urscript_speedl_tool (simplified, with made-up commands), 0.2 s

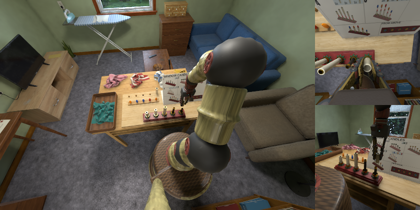R 216 740 471, 0 100 0, 99 0 12, 23. Camera 925, 0 85 52, 100 0 0

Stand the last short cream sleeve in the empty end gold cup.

speedl(in_tool([-0.063, 0.002, 0.033, 0.00, 0.00, 0.00]), a=5)
rq_move(230)
